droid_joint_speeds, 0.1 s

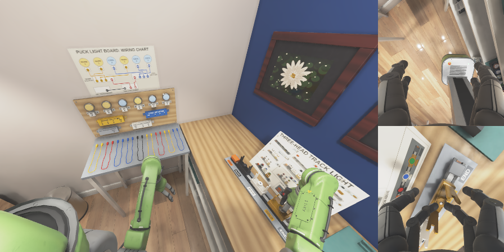R joints 28 -15 71 52 127 139 -54, 448 -392 102, -1 0 -100, -89 46 1, 86, tips 18 -51 147, 18 51 146, -18 13 146, -18 -13 147. L joints 8 -26 48 94 67 -156 148, 391 243 78, 0 0 -100, 0 -100 0, 126, tips 18 74 147, 18 -74 147, -18 -74 147, -18 74 147. Torso joints 776. Base. Camera 117 18 795, 77 17 -62, 22 -98 0

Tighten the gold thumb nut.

[0.00, 0.04, -0.04, -0.12, 0.19, -0.23, -0.81, 0.32, 0.000, 0.000, 0.000, 0.000, 0.000, 0.000, 0.000, 0.000, 0.000, 0.000, 0.000, 0.000, 0.00, -0.01, 0.00, 0.01, 0.00, 0.00, 0.00, 0.00, 0.000, 0.000, 0.000, 0.000, 0.000, 0.000, 0.000, 0.000, 0.000, 0.000, 0.000, 0.000, 0.000, 0.000, 0.000, 0.00]
